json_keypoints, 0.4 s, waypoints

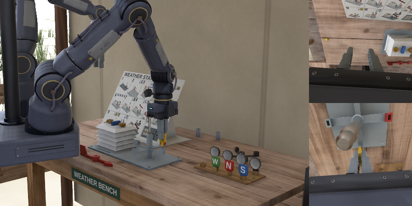R 450 -207 108, 0 0 -100, 97 26 0, 5. L 403 300 315, 0 0 -100, 21 -98 0, 34. Base. Camera -310 -1598 533, 45 87 -19, 89 -46 0
{"right": {"points": [450.1, -206.5, 228.1, 437.9, -209.9, 108.2, 461.7, -203.4, 108.1]}, "left": {"points": [402.4, 299.5, 434.9, 408.1, 273.3, 314.9, 396.9, 325.7, 314.9]}, "base": [0.0, 0.0, 0.000]}

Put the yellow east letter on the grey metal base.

{"right": {"points": [450.5, -206.5, 222.7, 440.6, -209.2, 102.7, 460.0, -203.9, 102.7]}, "left": {"points": [402.1, 299.4, 435.1, 407.9, 273.1, 315.1, 396.7, 325.6, 315.1]}, "base": [-0.2, 0.1, 0.000]}
